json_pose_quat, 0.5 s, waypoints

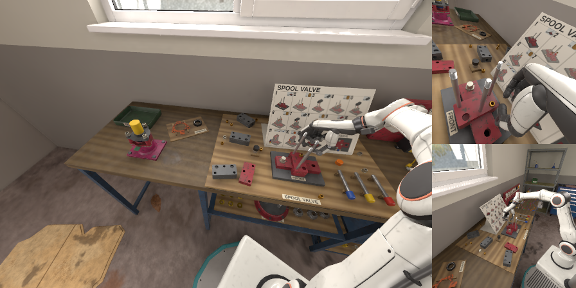R 616 112 98, -24 12 -96, 43 90 1, 6, tips 25 47 156, 25 86 156, 9 62 103, -14 57 91, -30 56 84. Base. Camera 7 203 607, 56 40 -73, 58 -82 0
{"arm": {"position": [0.616, 0.112, 0.098], "rotation": [0.133, -0.217, -0.967, -0.032], "gripper": 0.006, "thumb": [0.025, 0.047, 0.156], "index": [0.025, 0.086, 0.156], "middle": [0.009, 0.062, 0.103], "ring": [-0.014, 0.057, 0.091], "little": [-0.030, 0.056, 0.084]}, "base": [0.000, 0.000, 0.000]}

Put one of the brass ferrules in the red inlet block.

{"arm": {"position": [0.618, 0.110, 0.094], "rotation": [0.132, -0.217, -0.967, -0.033], "gripper": 0.012, "thumb": [0.024, 0.042, 0.154], "index": [0.024, 0.091, 0.157], "middle": [0.009, 0.062, 0.106], "ring": [-0.014, 0.057, 0.093], "little": [-0.030, 0.056, 0.085]}}
